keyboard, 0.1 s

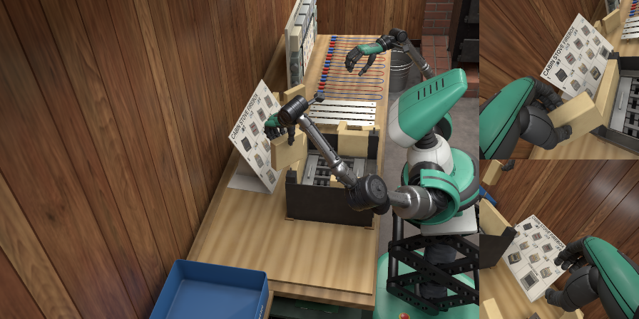R 362 1045 1785, -54 82 -20, -77 -58 -27, 41, tips 15 19 124, 21 75 126, 4 75 125, -13 75 122, -28 77 109. L 43 965 1267, 8 99 8, 51 3 -86, 26, tips 16 -25 124, 21 -67 125, 4 -67 125, -13 -66 122, -27 -65 109. Base. Camera 1360, -7 63 77, 99 11 0

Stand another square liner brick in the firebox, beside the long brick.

L> d11 r1 e6 x15
